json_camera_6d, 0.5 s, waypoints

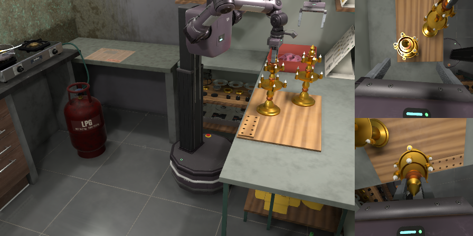R 519 -315 1761, 4 86 51, -48 46 -74, 31. L 745 -521 1839, -12 97 20, -90 -20 40, 110. Base. Camera 1763, -4 -86 -51
{"right": {"position": [0.519, -0.315, 1.761], "rotation": [0.875, 0.219, -0.431, -0.482, 0.465, -0.743], "gripper": 0.031}, "left": {"position": [0.745, -0.521, 1.839], "rotation": [-0.427, 0.135, -0.894, -0.896, -0.195, 0.398], "gripper": 0.110}, "base": [0.000, 0.000, 0.000]}

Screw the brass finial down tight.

{"right": {"position": [0.519, -0.316, 1.761], "rotation": [-0.016, 0.509, -0.861, -0.999, 0.026, 0.034], "gripper": 0.000}, "left": {"position": [0.745, -0.521, 1.839], "rotation": [-0.426, 0.141, -0.894, -0.897, -0.197, 0.397], "gripper": 0.110}, "base": [0.000, 0.001, 0.001]}
